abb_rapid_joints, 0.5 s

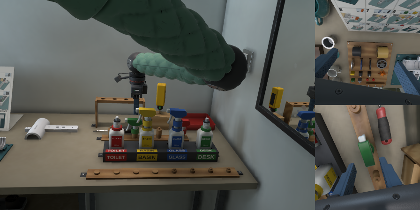R joints 54 44 -70 85 65 -82 -60, 827 -318 945, -1 -1 -100, 99 13 -1, 46. L joints 35 66 -36 99 71 -94 23, 716 569 1107, 0 0 -100, 0 -100 0, 110. Torso joints 930. Base. Camera -257 -467 1383, 93 5 -35, 8 -99 7
T_ROB_R: MoveAbsJ [53.9,44.3,-69.8,85.1,65.3,-81.9,-59.7], vmax, fine, tool0;
T_ROB_R: g_MoveTo 45.8;
T_ROB_L: MoveAbsJ [34.9,66.1,-36.4,99.3,70.8,-93.6,22.7], vmax, fine, tool0;
T_ROB_L: g_MoveTo 110.0;
Set_torso [929.8];
Set_base [0.0,0.0,0.0];

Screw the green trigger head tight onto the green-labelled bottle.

T_ROB_R: MoveAbsJ [53.5,44.2,-70.3,84.6,64.9,-80.7,-63.2], vmax, fine, tool0;
T_ROB_L: MoveAbsJ [35.0,66.1,-36.5,99.2,70.8,-93.6,22.6], vmax, fine, tool0;
